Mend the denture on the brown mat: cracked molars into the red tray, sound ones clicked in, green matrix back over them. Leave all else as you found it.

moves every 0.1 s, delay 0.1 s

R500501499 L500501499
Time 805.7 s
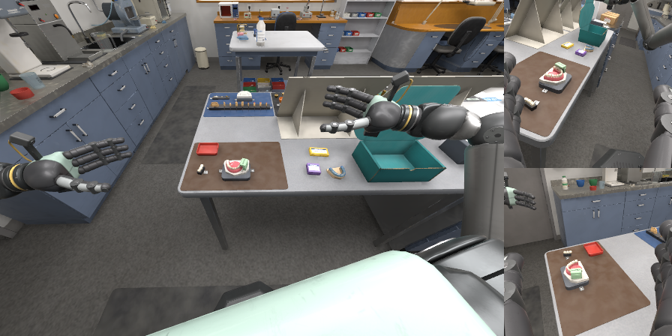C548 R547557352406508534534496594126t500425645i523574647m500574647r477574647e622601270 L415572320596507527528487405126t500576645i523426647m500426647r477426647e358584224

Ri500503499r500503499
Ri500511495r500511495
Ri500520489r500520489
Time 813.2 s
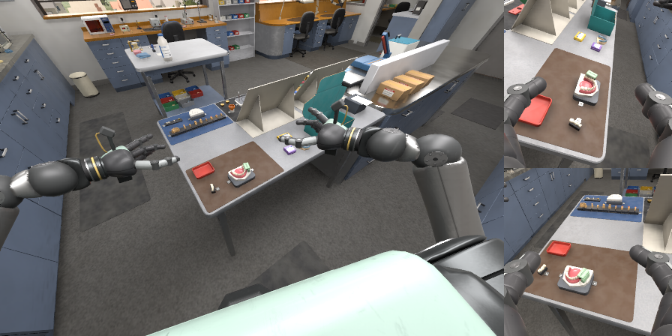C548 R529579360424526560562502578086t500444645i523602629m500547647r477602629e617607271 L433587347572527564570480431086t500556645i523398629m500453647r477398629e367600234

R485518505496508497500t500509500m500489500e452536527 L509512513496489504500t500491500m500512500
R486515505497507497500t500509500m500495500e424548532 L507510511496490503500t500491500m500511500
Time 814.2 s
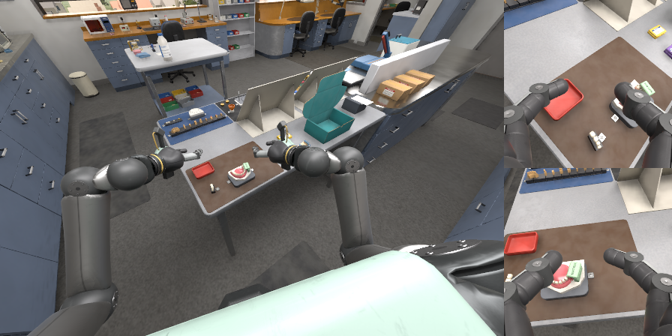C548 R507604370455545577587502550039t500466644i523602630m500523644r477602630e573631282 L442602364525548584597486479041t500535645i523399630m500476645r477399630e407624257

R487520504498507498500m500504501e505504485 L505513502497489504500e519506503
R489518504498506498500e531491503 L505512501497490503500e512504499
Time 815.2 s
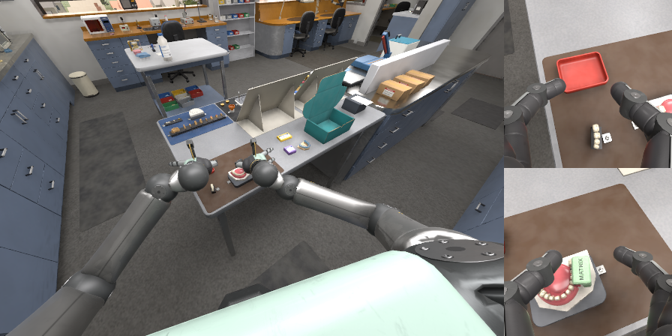C548 R494628376479557580596497527050t500465645i523601630m500533647r477601630e590612301 L448620364477563574596501529044t500532645i523398629m500470647r477398629e402618263

R498503498500500500500e496504498 L504509495498495502500
L502504497
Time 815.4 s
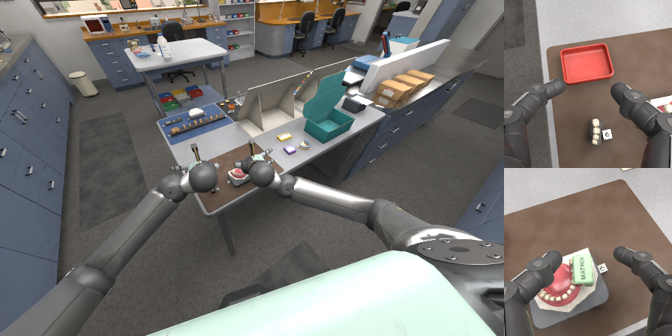C548 R494629376481558579597497526050t500465645i523601630m500533647r477601630e589611303 L449623362471564571594504535044t500532645i523398629m500470647r477398629e402616266

hold
hold
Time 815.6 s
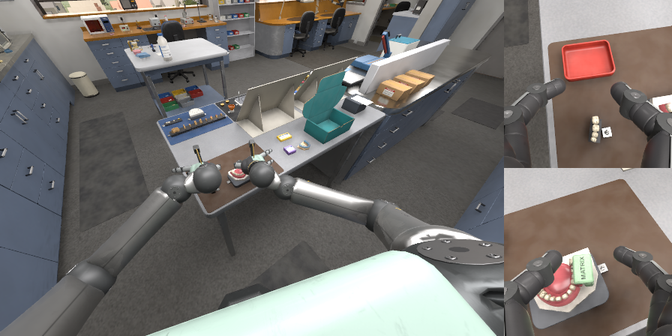C548 R494630376481558579597497526050t500465645i523601630m500533647r477601630e589612303 L449624362469564570593505537044t500532645i523398629m500470647r477398629e403616267

hold
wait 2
R499500497 L500501498
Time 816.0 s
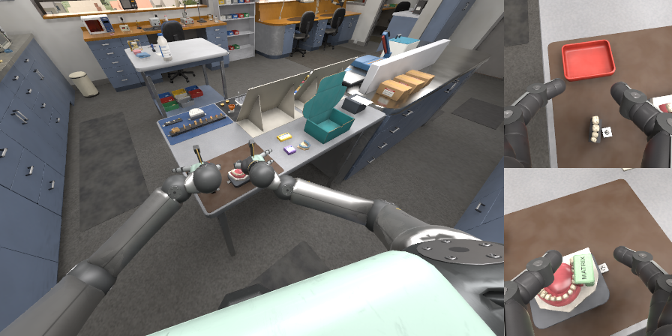C548 R494630376480558579597497526050t500465645i523601630m500533647r477601630e589612303 L449625362469564570593505537044t500532645i523398629m500470647r477398629e403616267

R499501497
hold
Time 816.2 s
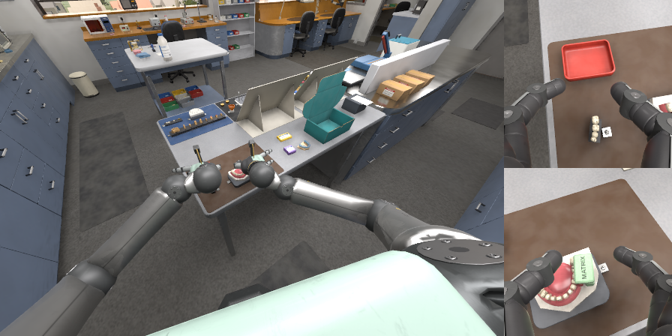C548 R493630376480558579597497526050t500465645i523601630m500533647r477601630e589611303 L449625362469564570593505537044t500532645i523398629m500470647r477398629e403616267

R499501498
hold
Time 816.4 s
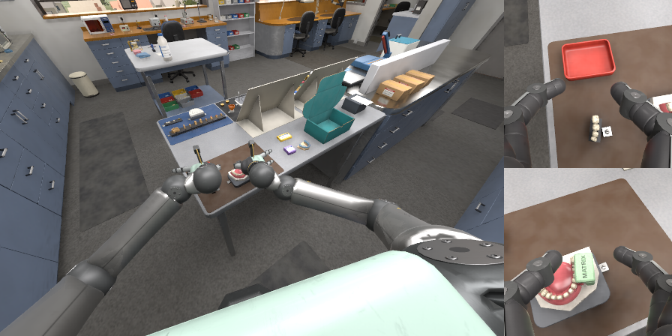C548 R493630376480558579597497526050t500465645i523601630m500533647r477601630e589611303 L449625362469564570593505537044t500532645i523398629m500470647r477398629e403616267

Rt500501500m500499500
R498508498t500504500m500496500
R496518496500499500500t500505500m500495500
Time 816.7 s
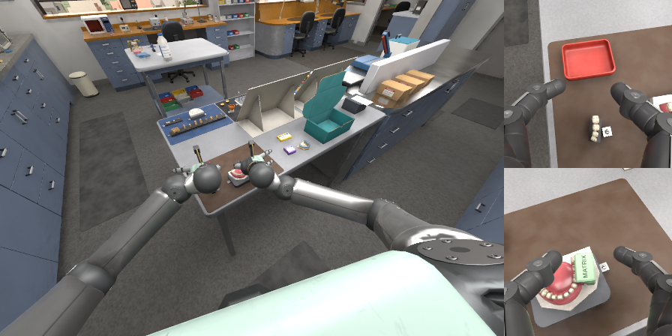C548 R493630376480558579597497526050t500465645i523601630m500533647r477601630e589611304 L449625362469564570593505537044t500532645i523398629m500470647r477398629e403616267

R497520497t500505500m500495500
R499516498t500505500m500495500
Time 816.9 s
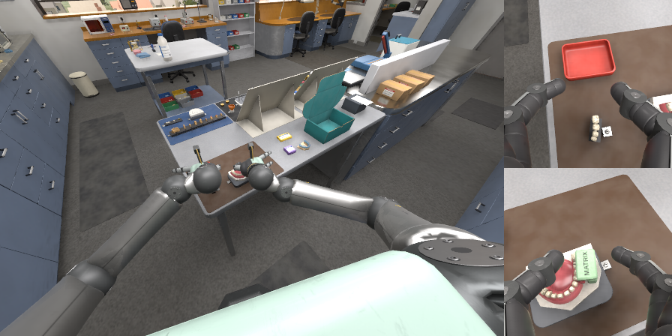C548 R493633375480558579596497526045t500468645i523601630m500530647r477601630e590610305 L449625362469564570593505537044t500532645i523398629m500470647r477398629e403616267

R500510498t500505500m500495500
R500506498t500506500m500495500
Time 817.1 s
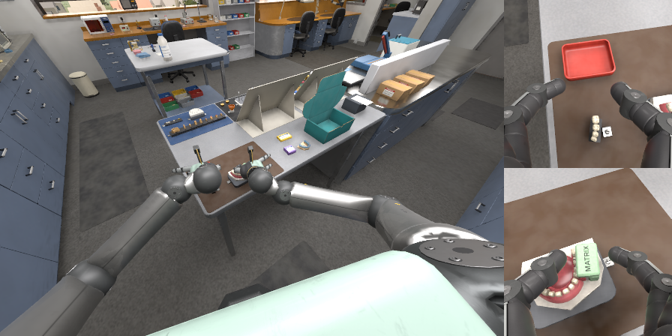C548 R492637375480558579596497527039t500470645i523601630m500527647r477601630e590609305 L449625362469564570593505537044t500532645i523398629m500470647r477398629e403616267

Rt500505500m500495500
R499501498t500505500m500495500
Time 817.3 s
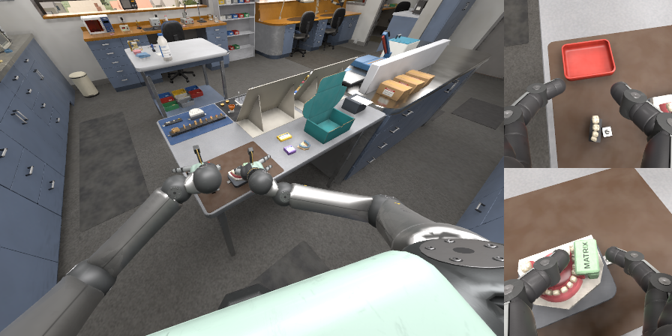C548 R493638375480558579596497527033t500473645i523601630m500524647r477601630e590609305 L449625362469564570593505537044t500532645i523398629m500470647r477398629e403616267

Rt500505500m500495500
Rt500505500m500495500
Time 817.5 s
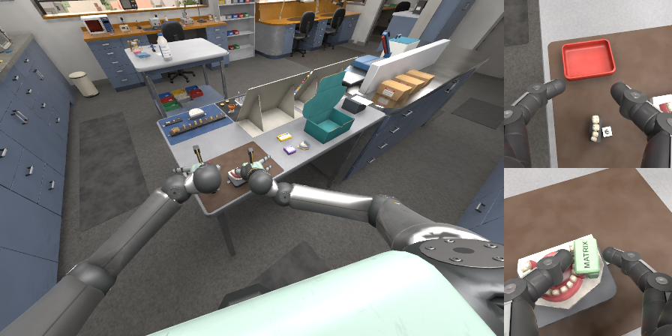C548 R493638375480558579596497527027t500476645i523601630m500521647r477601630e590609305 L449625362469564570593505537044t500532645i523398629m500470647r477398629e403616267

Rt500505500m500495500
Rt500501500m500495500
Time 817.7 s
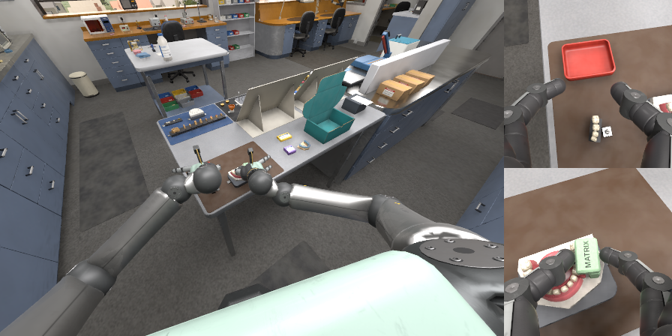C548 R492638375480558579596497527022t500478645i523601630m500518647r477601630e590609305 L449625362469564570593505537044t500532645i523398629m500470647r477398629e403616267

Rt500507497i500501499m500489496r500501499
Rt500517493i500498502m500476489r500498502
Rt500525488i500495504m500466480r500495504 Lm500501500
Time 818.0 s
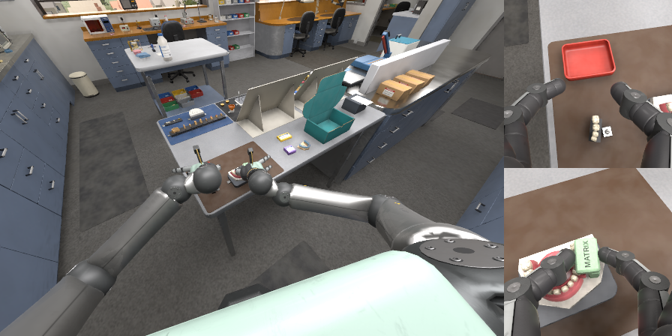C548 R492638375480558579596497527020t500479645i523601631m500517647r477601631e590609306 L449625362469564570593505537044t500532645i523398629m500470647r477398629e403616267

R499499499t500521491i500492506m500470484r500492506 Lt500496500m500504500
R499497498t500515494i500493505m500479490r500493505 L501501499t500495500m500505500e498497503
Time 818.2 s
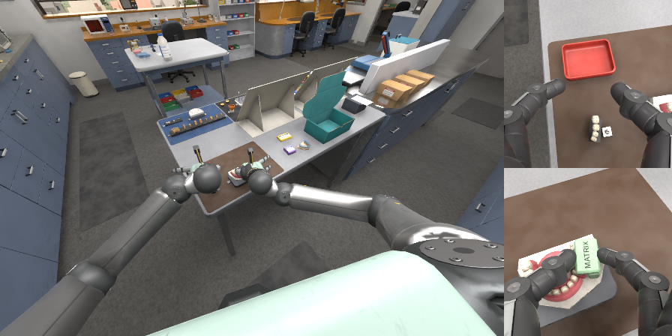C548 R492638375480558579596497527017t500481645i523599633m500516646r477599633e590609305 L449625362469564570593505537044t500532645i523398629m500470647r477398629e403616267

R499494498t500510496i500493505m500485493r500493505 L505501500e499495506
R500490498i500493504r500493504 L510500502t500496499m500507498e503495509
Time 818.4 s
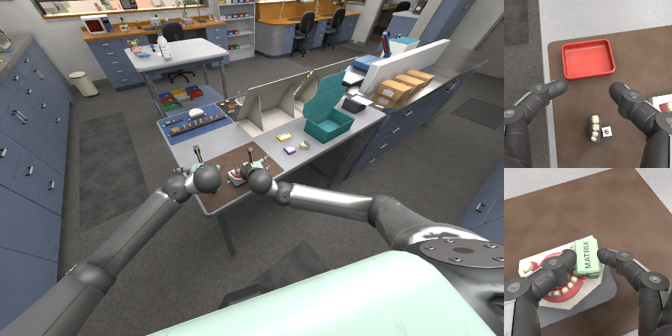C548 R492637375480558579596497527017t500481644i523594636m500516646r477594636e590609305 L450625362469564570593505537039t500529645i523398629m500473647r477398629e402616267

R504486501i500493504m500484493r500493504 L517500505t500500501m500501500e508495514
R510484505i500493504r500493504 L522501507t500499500m500502500e512493518
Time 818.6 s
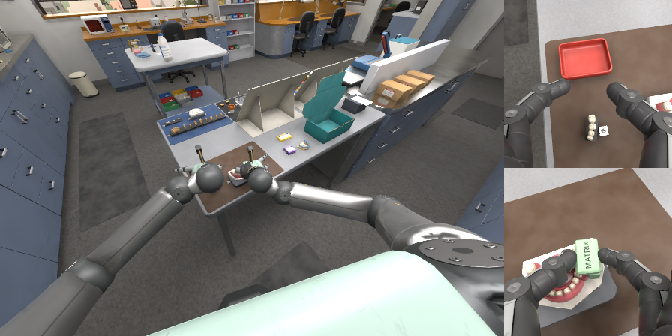C548 R492635375480558579596497527018t500481644i523590639m500516646r477590639e590609305 L452625362469564570593505537034t500527645i523398629m500476646r477398629e403615269

R520486513i500493504r500493504 L528501509m500498501e515490521
R531491520 L533502510t500499500e519488524
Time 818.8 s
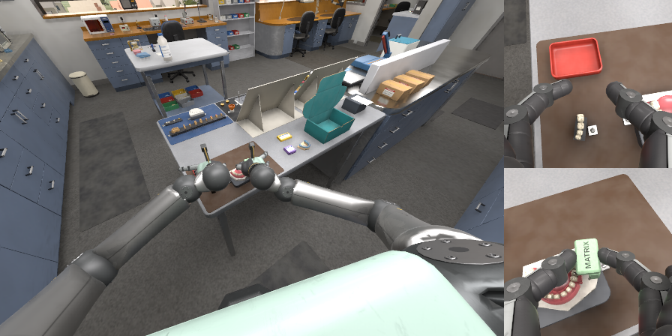C548 R494631376480558579596497527018t500481644i523585641m500516646r477585641e590612301 L456625364469564570593505537033t500527645i523398629m500477646r477398629e405613272

R538497524t500512495i500496502m500481492r500496502e493526464 L538503512e525487526
R541500527t500515494m500477490 L542504513e530487527
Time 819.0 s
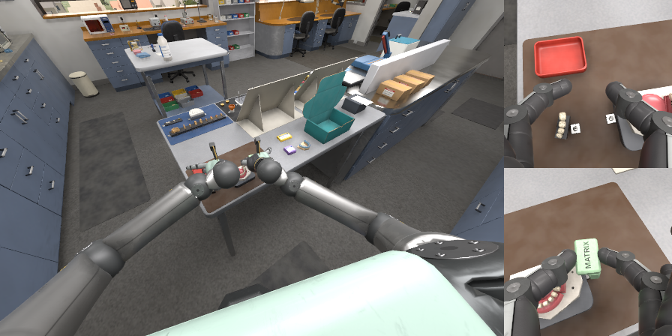C548 R501629381480558579596497527018t500481644i523581644m500516646r477581644e589619293 L464625367469564570593505537033t500527645i523398629m500476647r477398629e408610278

R540502527t500512496i500498501m500482493r500498501 L541506513e532488524
R537503525t500510497i500498501m500484494r500498501 L536507511e531490518
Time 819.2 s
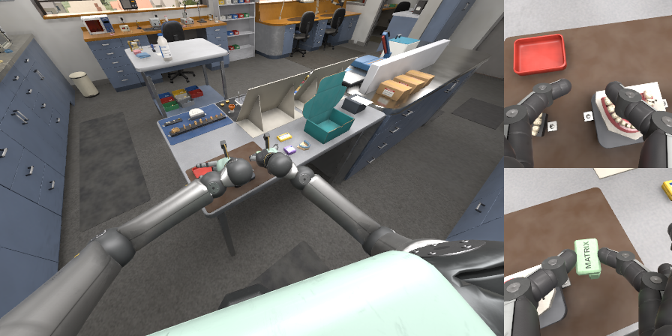C548 R510629387480558579596497527018t500481644i523580644m500516646r477580644e588623287 L473626370469564570593505537033t500526645i523398629m500476647r477398629e415607284

R531502520 L530507509
R523502514i500499500 L524508506
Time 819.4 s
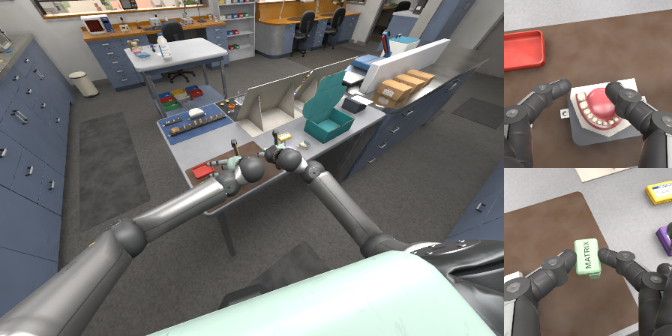C548 R518630392479558579596497527018t500481644i523579645m500516646r477579645e586625284 L481627372468564570593505537033t500526645i523398629m500476647r477398629e421605287

R513501508 L517508504
L511508502
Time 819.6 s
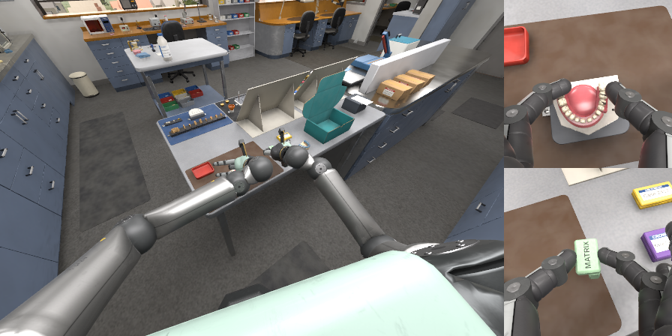C548 R523631396480558579596497527018t500480645i523578645m500516646r477578645e586625283 L486629374469564570593505537033t500526645i523398629m500476647r477398629e426604289

L505505501
R499500499 L501502500
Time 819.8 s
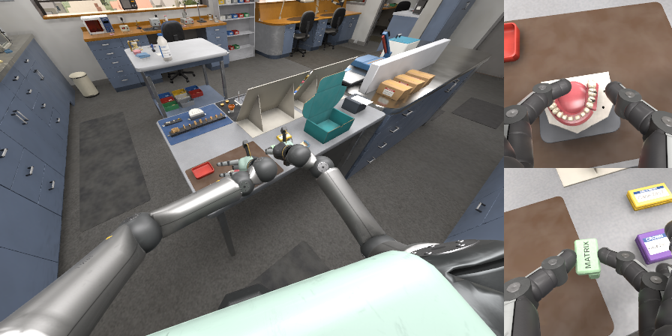C548 R524631397480558579596497527018t500480645i523578645m500516646r477578645e586625283 L489631375469564570593505537033t500526645i523398629m500476647r477398629e429604290

hold
hold
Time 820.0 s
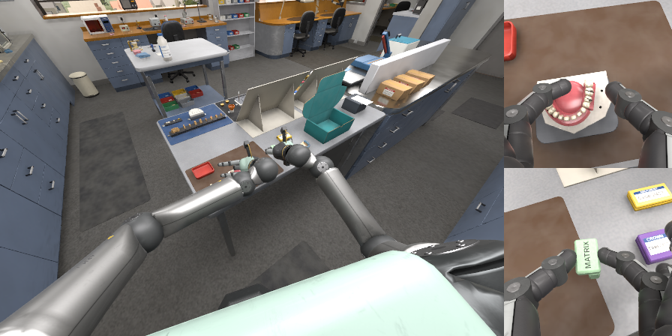C548 R525631397480558579596497527018t500480645i523578645m500516646r477578645e587625283 L490631375469564570593505537033t500526645i523398629m500476647r477398629e429604290

L499510498m500501500
L499519497500499500500t500496500m500504500
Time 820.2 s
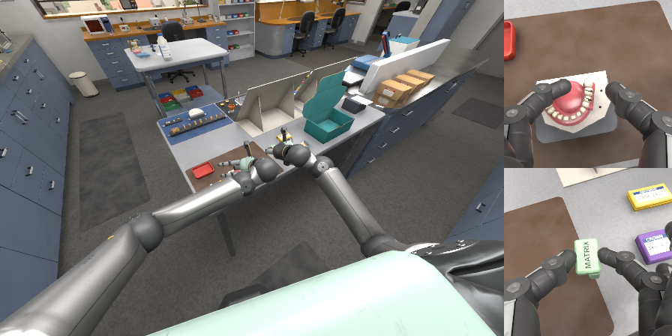C548 R525631397480557579596497527018t500480645i523578645m500516646r477578645e587625283 L490632375469564570593505536033t500526645i523398629m500476647r477398629e429604290

L499519498t500495500m500505500
L500513499t500495500m500505500
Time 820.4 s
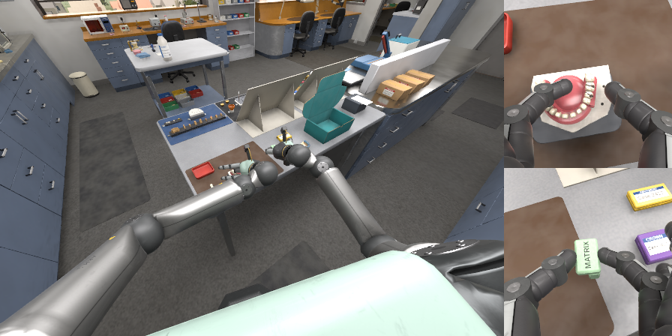C548 R525631397480557579596497527018t500480645i523578645m500516646r477578645e587625283 L490636375468564570593505537029t500525645i523398629m500478647r477398629e429604289

L499508498t500495500m500505500e505502499
L499505498t500495500m500505500
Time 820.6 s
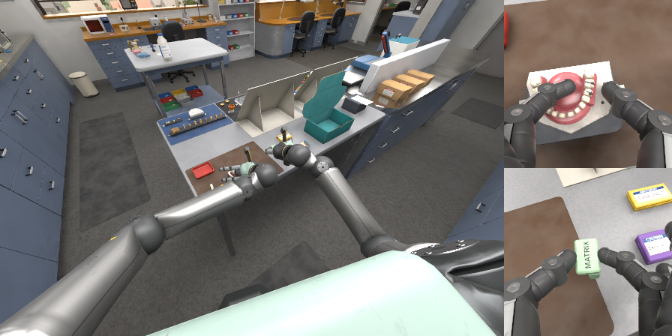C548 R525631397480558579596497527018t500480645i523578645m500516646r477578645e587625283 L490639375468564570593505537023t500522645i523398629m500481647r477398629e430605289

Lt500495500m500505500
Lt500495500m500505500
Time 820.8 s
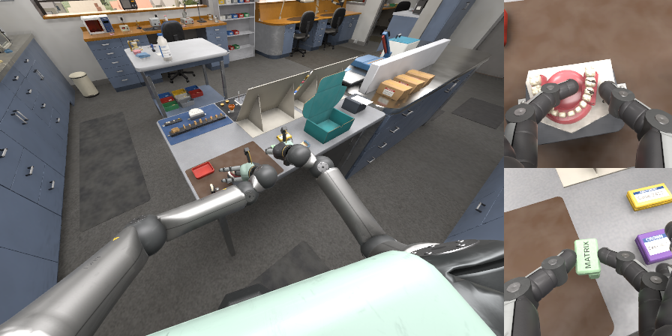C548 R525631397480557579596497527018t500480645i523578645m500516646r477578645e587625283 L489639375468564570593505537018t500519645i523398629m500484647r477398629e431605289

Lt500495500m500505500
L499501499t500495500m500505500
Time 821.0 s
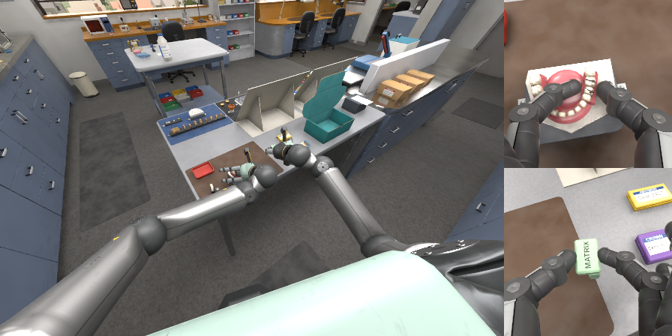C548 R525631397480557579596497527018t500480645i523578645m500516646r477578645e587625284 L490639375468564570593505537013t500517645i523398629m500486647r477398629e431605289

L499502499t500501500m500506500
Lt500494498i500501501m500510496r500501501
L499503499t500482491i500504504m500526485r500504504
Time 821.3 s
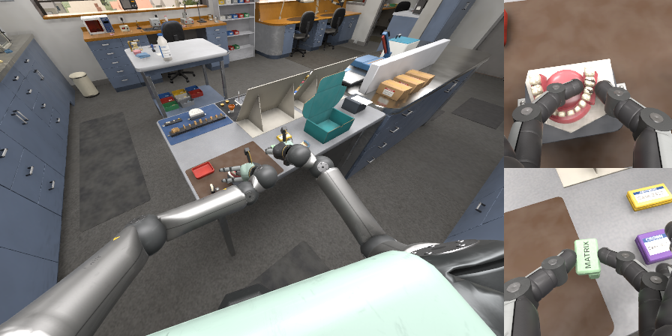C548 R525630397480557579596497527018t500480645i523578645m500516646r477578645e587625284 L490639375468564570593505537011t500516645i523398629m500488648r477398629e431605289

Lt500472484i500506505m500538473r500506505
Lt500471483i500506505m500539471r500506505
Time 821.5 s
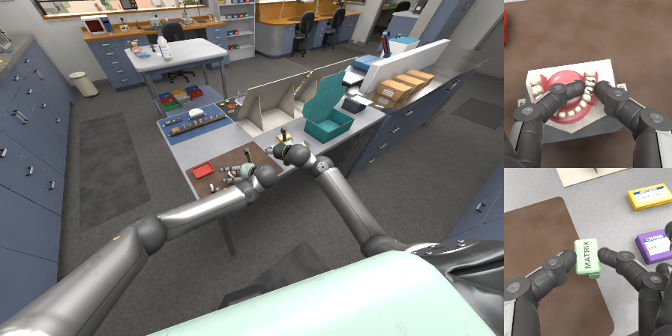C548 R525631397480557579596497527018t500480645i523578645m500516646r477578645e587625284 L490639375468564570593505537004t500514644i523400631m500492645r477400631e431605289

Li500506505m500537474r500506505
L499503498t500475485i500506505r500506505
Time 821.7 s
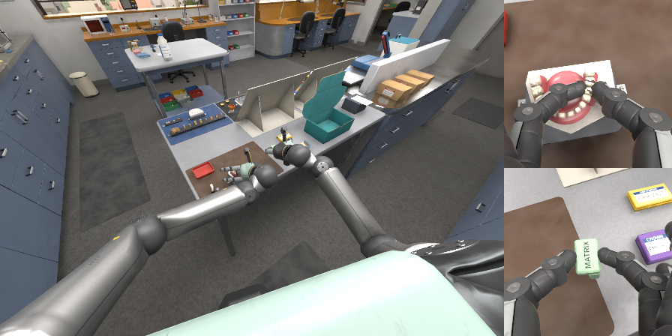C548 R525631397480557579596497527018t500480645i523578645m500516646r477578645e587625284 L490639375468564570593505537002t500512643i523404634m500492645r477404634e431605289

L499500498i500507505m500538473r500507505
L499497499t500475486
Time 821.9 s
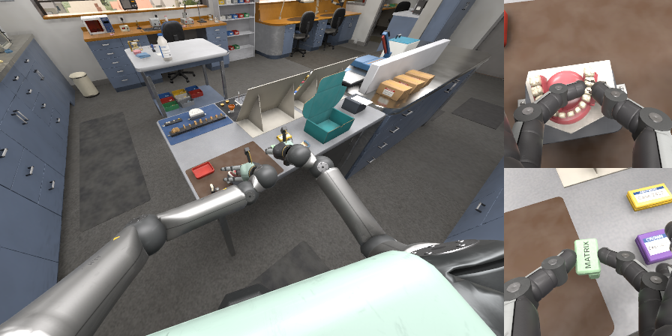C548 R525631397480557579596497527018t500480645i523578645m500516646r477578645e587625284 L490639375468564570593505537002t500511643i523407637m500492645r477407637e431605289

L499493499
L498490499t500480490i500504502m500532480r500504502
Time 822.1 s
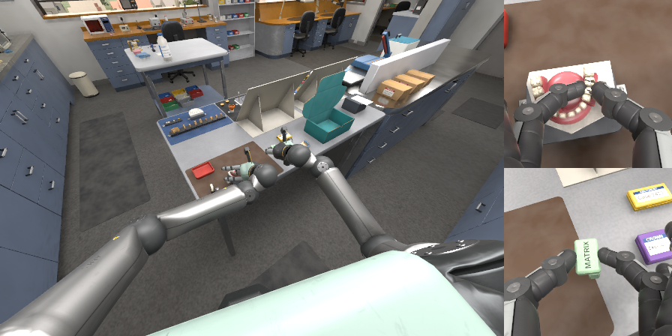C548 R525631397480558579596497527018t500480645i523578645m500516646r477578645e587625283 L489638375468564570593505537002t500511643i523411640m500492645r477411640e431605289

R499500498 L492488499t500485494i500506503m500524487r500506503
L484487500500500501500t500490496i500506503m500517492r500506503
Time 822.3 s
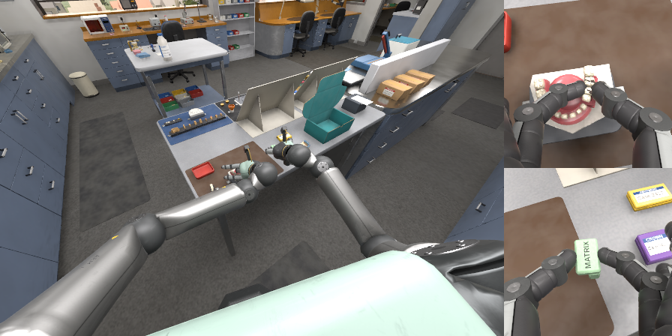C548 R525631397480557579596497527018t500480645i523578645m500516646r477578645e587625284 L489636375468564570593505537002t500512643i523413641m500492645r477413641e430604289

L472489501500500502500i500505503r500505503
L462493502500500503500i500505502r500505502
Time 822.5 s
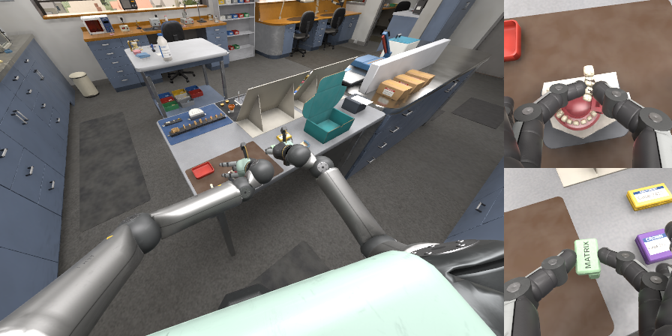C548 R524631397480557579596497527018t500480645i523578645m500516646r477578645e587625283 L485633375468564570593506537003t500513644i523417643m500492645r477417643e428604290

L455497503500500503500
L455500503500500503500
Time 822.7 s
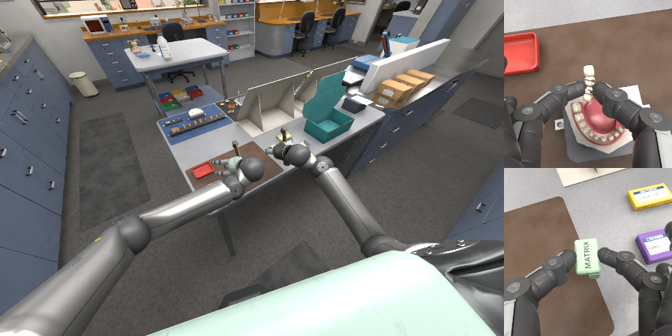C548 R524631397480557579596497527018t500480645i523578645m500516646r477578645e587625283 L476631376466563570593508537003t500513644i523420645m500492645r477420645e422604288

L454503503500500503500i500502501r500502501
L455506503500500504500
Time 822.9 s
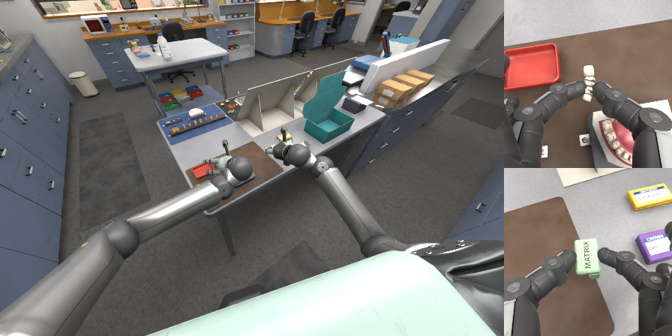C548 R525631397480557579596497527018t500480645i523578645m500516646r477578645e587625283 L466631377465563570592510537003t500513644i523422645m500492645r477422645e415604286

L455509503
L457512503501500503500
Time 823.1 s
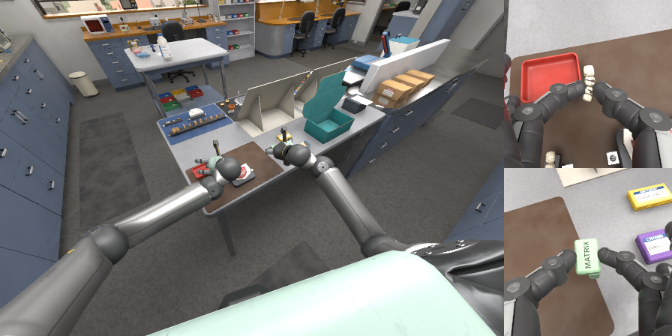C548 R525631397480557579596497527018t500480645i523578645m500516646r477578645e587625283 L456633378463562569592513537003t500513644i523423645m500492645r477423645e409605283

L463515502501500503500
L469518501500500503500
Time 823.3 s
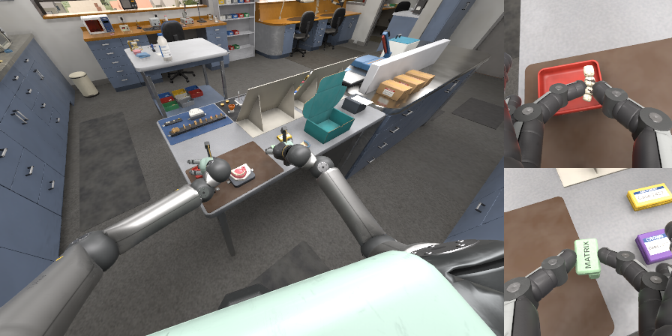C548 R525631397480557579596497527018t500480645i523578645m500516646r477578645e587625283 L447636379462561570592515537003t500513644i523423646m500492645r477423646e404606279

L481518500
L491515500500500501500
